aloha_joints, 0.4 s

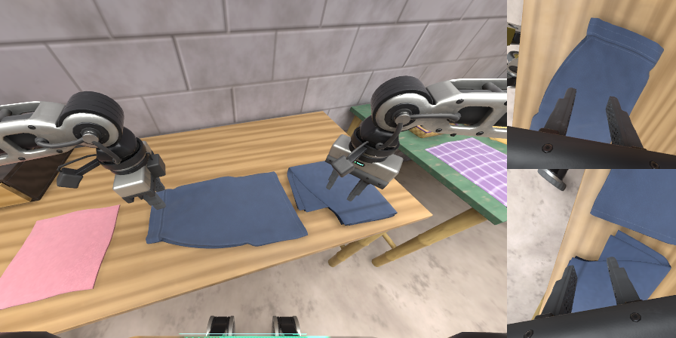R joints 105 57 -107 127 -86 82 108, 348 -206 1009, 0 0 -100, 64 77 0, 39. L joints 88 64 -91 131 -95 88 -3, 339 224 995, 5 0 -100, 94 34 5, 40. Torso joints 464. Base. Head 0 48. Camera 119 0 1335, 67 0 -74, 0 -100 0
[1.538, 1.116, -1.589, 2.285, -1.659, 1.529, -0.049, 0.36, 1.835, 0.999, -1.873, 2.208, -1.500, 1.424, 1.880, 0.36, 0.464, 0.000, 0.000, 0.000, 0.001, 0.839]

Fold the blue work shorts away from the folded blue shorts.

[1.524, 1.054, -1.593, 2.298, -1.674, 1.536, 0.133, 0.36, 1.832, 0.951, -1.894, 2.133, -1.501, 1.397, 1.549, 0.36, 0.463, 0.000, 0.000, 0.000, 0.001, 0.839]
